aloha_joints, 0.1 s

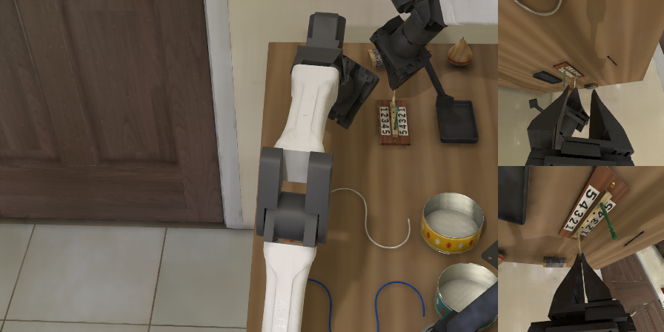R joints -11 6 113 31 86 -7, 432 -364 69, 51 -2 -86, 5 100 0, 4. L joints 52 48 44 49 75 -28, 405 -177 120, 18 -64 -75, 98 12 13, 40. Camera -313 611 1098, 54 -44 -72, -66 -75 -4
[0.905, 0.839, 0.766, 0.849, 1.310, -0.496, 0.53, -0.188, 0.107, 1.967, 0.539, 1.499, -0.116, 0.05]

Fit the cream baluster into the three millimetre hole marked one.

[0.905, 0.839, 0.766, 0.849, 1.310, -0.496, 0.53, -0.188, 0.107, 1.967, 0.537, 1.498, -0.116, 0.48]
